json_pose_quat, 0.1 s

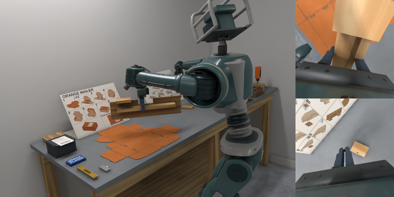R 508 -594 150, 21 -27 -94, -77 -64 1, 6. L 498 -28 178, 0 1 -100, 57 -82 -1, 58. Base. Camera -243 1173 590, 49 -84 -25, -87 -48 -8
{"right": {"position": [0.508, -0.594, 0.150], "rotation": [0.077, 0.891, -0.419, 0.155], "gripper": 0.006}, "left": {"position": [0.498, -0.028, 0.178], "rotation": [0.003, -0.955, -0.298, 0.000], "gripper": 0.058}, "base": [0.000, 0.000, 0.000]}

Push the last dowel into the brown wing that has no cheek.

{"right": {"gripper": 0.000}, "left": {"position": [0.498, -0.027, 0.180], "rotation": [0.001, -0.954, -0.298, 0.001], "gripper": 0.018}, "base": [0.001, -0.006, -0.014]}
